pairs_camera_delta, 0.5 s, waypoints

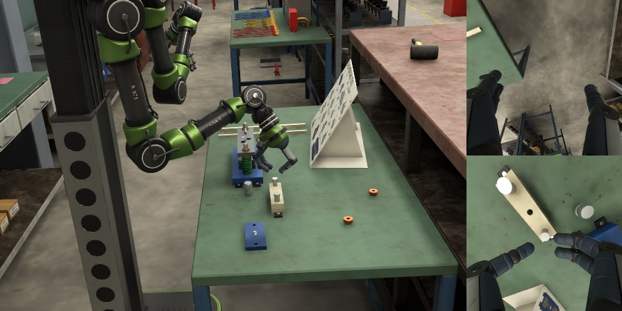R 128 50 1657, 6 91 41, -86 -17 48, 28, tips 0 -23 130, 12 22 131, -12 22 130. L -232 -377 2233, 0 84 55, -91 -22 34, 126, tips 0 75 145, 12 -74 147, -12 -74 147. Base. Camera 822, -6 -91 -41

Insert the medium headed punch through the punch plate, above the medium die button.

R: position x=+2 y=+30 z=+13 rotation rx=-0.1 ry=+0.1 rz=-0.2 grip=-1 thumb thumb_x=+0 thumb_y=+0 thumb_z=+0 index index_x=+0 index_y=+0 index_z=+0 middle middle_x=+0 middle_y=+0 middle_z=+0 | L: position x=+0 y=+0 z=+0 | base forward=+0 left=+0 turn_left=+0.0
